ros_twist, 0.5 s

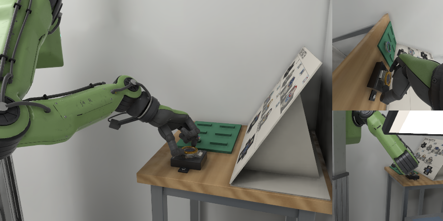R 381 -332 31, 35 -56 -75, 85 52 0, 29, tips 16 17 107, 16 77 107, 6 44 74, -10 41 66. Base. Camera 58 -939 331, 38 89 -27, 92 -40 -3

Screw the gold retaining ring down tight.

twist: {linear: {x: 0.000, y: 0.000, z: 0.000}, angular: {x: 0.00, y: 0.00, z: 0.01}}
gripper: {position: 0.021}
thumb: {thumb_x: 0.001, thumb_y: 0.010, thumb_z: 0.000}
index: {index_x: 0.001, index_y: -0.011, index_z: 0.001}
middle: {middle_x: 0.000, middle_y: 0.000, middle_z: 0.000}
ring: {ring_x: 0.000, ring_y: 0.000, ring_z: 0.000}
cmd_vel: {linear: {x: 0.000, y: 0.000}, angular: {z: 0.000}}
